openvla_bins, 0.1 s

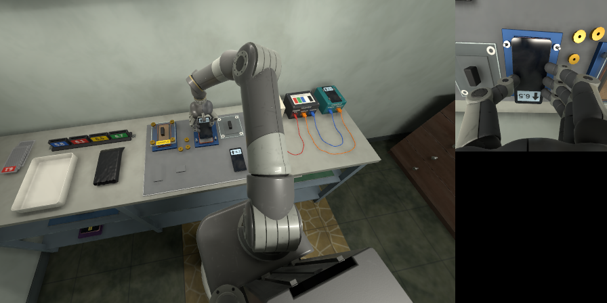R -131 -150 1051, -1 54 84, -99 13 -10, 46, tips 0 -35 175, 30 34 178, 0 34 178, -30 34 178. Camera 894, 0 -54 -84

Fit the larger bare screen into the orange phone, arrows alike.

127 128 128 128 128 128 52 128 128 128 128 128 128 128 128 128 128 128 128
